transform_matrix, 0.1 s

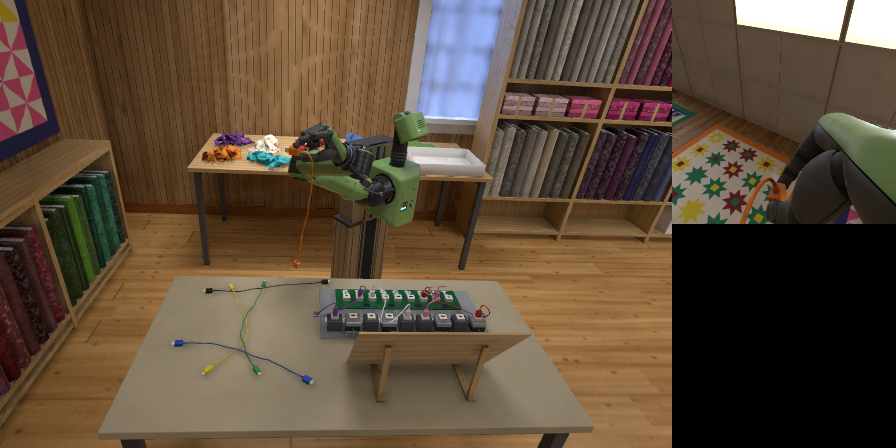R 323 -690 1504, -15 -98 -12, 19 -15 97, 5, tips 16 33 124, 16 61 125, 6 45 63, -11 43 55. Base. Camera 1056 -1219 1801, -65 59 -47, 64 76 6
matrix: 0.970 0.190 -0.150 0.323 -0.123 -0.146 -0.982 -0.690 -0.208 0.971 -0.118 1.504; gripper: 0.005; thumb: 0.016 0.033 0.124; index: 0.016 0.061 0.125; middle: 0.006 0.045 0.063; ring: -0.011 0.043 0.055
base: 0.000 0.000 0.000

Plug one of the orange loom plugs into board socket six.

matrix: 0.970 0.190 -0.150 0.323 -0.123 -0.145 -0.982 -0.690 -0.208 0.971 -0.117 1.504; gripper: 0.000; thumb: 0.018 0.044 0.121; index: 0.017 0.050 0.122; middle: 0.006 0.044 0.063
